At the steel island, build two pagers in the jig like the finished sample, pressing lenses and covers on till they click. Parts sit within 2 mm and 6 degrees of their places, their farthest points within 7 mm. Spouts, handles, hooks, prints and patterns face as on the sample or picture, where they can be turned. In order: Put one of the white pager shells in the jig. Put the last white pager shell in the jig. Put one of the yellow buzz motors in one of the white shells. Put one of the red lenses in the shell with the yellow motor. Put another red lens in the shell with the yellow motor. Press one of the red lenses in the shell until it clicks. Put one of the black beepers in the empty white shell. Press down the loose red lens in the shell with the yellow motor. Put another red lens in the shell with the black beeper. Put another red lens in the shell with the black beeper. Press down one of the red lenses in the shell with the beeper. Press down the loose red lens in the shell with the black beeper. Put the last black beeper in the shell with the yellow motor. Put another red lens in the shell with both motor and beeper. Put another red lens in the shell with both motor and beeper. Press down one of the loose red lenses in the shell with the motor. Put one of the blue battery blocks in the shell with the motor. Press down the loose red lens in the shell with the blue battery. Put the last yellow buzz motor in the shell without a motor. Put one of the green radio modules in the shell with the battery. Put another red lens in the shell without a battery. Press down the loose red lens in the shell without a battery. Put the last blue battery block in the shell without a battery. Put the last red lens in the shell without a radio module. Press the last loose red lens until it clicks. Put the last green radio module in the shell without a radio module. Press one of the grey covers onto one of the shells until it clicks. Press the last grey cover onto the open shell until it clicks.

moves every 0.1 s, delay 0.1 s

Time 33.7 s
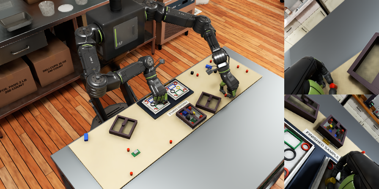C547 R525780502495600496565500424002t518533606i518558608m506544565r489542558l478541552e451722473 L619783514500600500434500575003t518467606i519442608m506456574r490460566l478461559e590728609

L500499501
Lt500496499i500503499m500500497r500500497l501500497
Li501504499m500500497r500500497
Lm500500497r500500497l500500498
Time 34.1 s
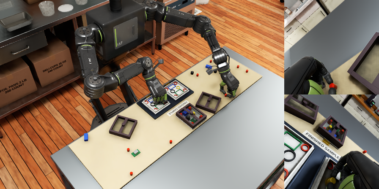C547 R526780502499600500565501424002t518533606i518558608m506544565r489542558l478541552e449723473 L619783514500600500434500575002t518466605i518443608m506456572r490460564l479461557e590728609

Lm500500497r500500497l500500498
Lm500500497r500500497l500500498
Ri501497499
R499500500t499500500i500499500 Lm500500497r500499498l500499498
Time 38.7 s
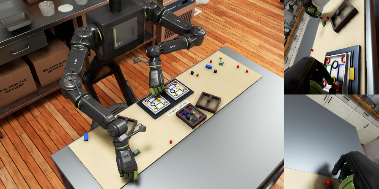C547 R490781396500600500536500407012t518528607i518566608m506544574r490541566l478539560e425720470 L524773509527596495515500599001t518466607i519444608m506455564r490458558l478459552e579728579

R500506501t500505500i500495500 L501506501
R501505502 L500506501e499500499
R500502502i500495500 L500504501500500500500
Ri501495500 L500501501501500506500
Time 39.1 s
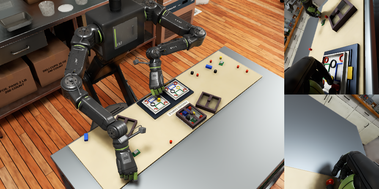C547 R490783396500600500536500407007t518531607i518563608m506544574r490541566l478539560e426721471 L524776509527596496515500599001t518466607i519444608m506455564r490458558l478459552e579729579

Ri501495500 L501500502503500514500
Rt500501500i501494500 L502500502503500517500t501497498i500502499
R501498502t500503500i500494500 L503501501502500517500m500501502r500500501l501501501
Rt500500499i500499499 L502500501501500511500r500501502l501501502
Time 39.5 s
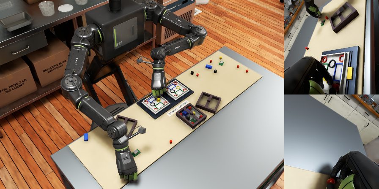C547 R490784396500600500536500407003t518533607i519558608m506543574r490541566l478539560e426721471 L524777509511599499515500599001t518466607i519444608m506455564r490458558l478459552e582731584

Rt500502498i500498498m500500499r500500499l501500499 Lm500501503
Ri501497497m500500497r500500497l501500497
Rt501504498i501496498 L499499501500500500500
Rm500500497r500500497
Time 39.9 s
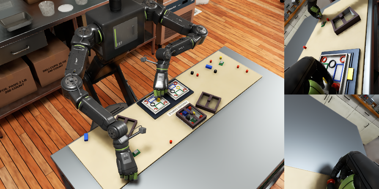C547 R490784396499600500536500407002t517533606i518557608m506544573r490541565l479539559e426721471 L524777509501600500515500599000t518465606i518444608m506457567r490459559l479460554e583732587

Rt500502500i500497499m500500497r499500497l500500498
Rm500500497l500501498 Lt500498499r500500501l500500501
Rt500502499r500501498 L500500501t500499500i500501500r500500501
Rr500501499 L500501501t500501500i500499500r500500499l500500499
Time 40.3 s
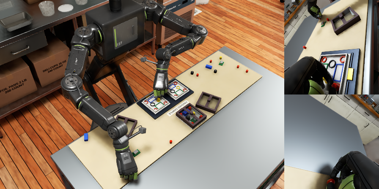C547 R490784396500600500536500407001t518534606i518557608m506544569r490540561l479539556e426721471 L524777509501600500515500599000t518465606i518444608m506457567r490459560l479460554e583732587

Lt500503500i499497500r500500499l500500499
Lt500505500i499494500
L501498501t500506501i499493500m500500502r500500502l500500502
L501495501t500501500m500499503r500499503
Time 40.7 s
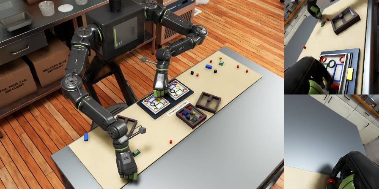C547 R490784396500600500536500407001t518534606i518557609m506544568r490541560l479540555e426721471 L524778509501600500515500599005t518468606i518441608m506456568r490459559l478460554e583732587

L499493502i500498499m500500505r500500504
L498493502500500501500t500495500i501506500m500500505r500501505l501501504
L498496502t500495500i501506500l501501504
L500500502
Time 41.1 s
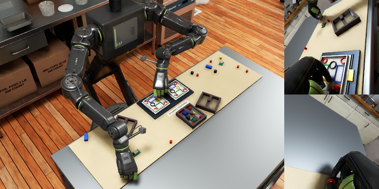C547 R490784396500600500536500407001t518534606i518557609m506544568r490541560l479540555e426721471 L524776509501600500515500599008t518470606i518437608m506456572r490458563l478460556e583731587

L500501501i501506500
Lt500498500
Lt500498500i501506499
L500499502t500497500i500504499
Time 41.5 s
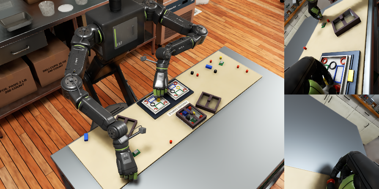C547 R490784396500600500536500407001t518534606i518557609m506544568r490541560l479540555e426721471 L523776509500600500515500599000t518465607i519444609m506456574r490460566l479461559e583732587

Lt500497500
Lt500497500
Lt500496500
L500501501t500495500
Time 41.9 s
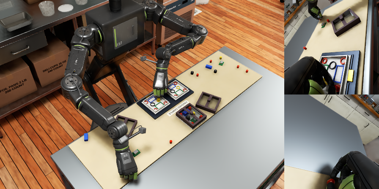C547 R490784396500600500536500407001t518534606i518557609m506544568r490541560l479540555e426721471 L523776509500600500515500599000t518462607i519449608m506456574r490460566l479461559e583732587

L500503501t500496497i501505497
L499506502t500495496i501506496m500500497r500500497l501500497
L500510502t502488491i503513491
L500512502t503480487i504518487m500500497r500500497
